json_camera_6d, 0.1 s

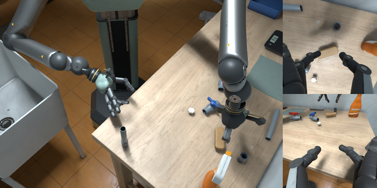R -53 7 1033, 85 51 12, -36 73 -58, 45, tips 0 -32 145, 23 101 131, 0 31 146, -23 102 129. L 326 140 904, 18 65 74, -54 69 -47, 46, tips 0 33 145, 23 -102 130, 0 -31 146, -23 -100 131. Camera 940, 0 -57 -82
{"right": {"position": [-0.053, 0.007, 1.033], "rotation": [0.385, -0.444, -0.809, -0.362, 0.733, -0.575], "gripper": 0.045, "thumb": [0.000, -0.032, 0.145], "index": [0.023, 0.101, 0.131], "middle": [0.000, 0.031, 0.146], "ring": [-0.023, 0.102, 0.129]}, "left": {"position": [0.326, 0.140, 0.904], "rotation": [0.820, 0.314, -0.478, -0.542, 0.694, -0.475], "gripper": 0.046, "thumb": [0.000, 0.033, 0.145], "index": [0.023, -0.102, 0.130], "middle": [0.000, -0.031, 0.146], "ring": [-0.023, -0.100, 0.131]}}

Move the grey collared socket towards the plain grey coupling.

{"right": {"position": [-0.045, -0.004, 1.038], "rotation": [0.387, -0.447, -0.807, -0.351, 0.738, -0.577], "gripper": 0.046, "thumb": [0.000, -0.034, 0.145], "index": [0.023, 0.103, 0.129], "middle": [0.000, 0.032, 0.146], "ring": [-0.023, 0.103, 0.129]}, "left": {"position": [0.351, 0.171, 0.896], "rotation": [0.772, 0.253, -0.584, -0.573, 0.674, -0.466], "gripper": 0.046, "thumb": [0.000, 0.034, 0.145], "index": [0.023, -0.103, 0.129], "middle": [0.000, -0.031, 0.147], "ring": [-0.023, -0.103, 0.128]}}
